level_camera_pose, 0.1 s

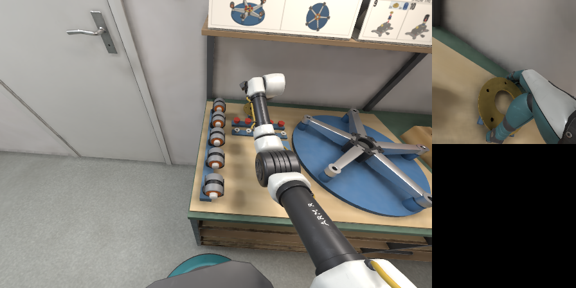R 217 459 625, 0 100 3, 12 -3 99, 96, tips 15 -18 119, 22 112 121, 4 111 123, -12 108 121, -28 102 104. Base. Head -13 35. Camera 485, 4 76 65, 100 -5 0
R554615406500600503512497599096t500500500i500500500m500500500r500500500l500500500 B500500500 E500500

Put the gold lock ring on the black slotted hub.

R554613406t499505501i499492503m500498500r500498501l500501500
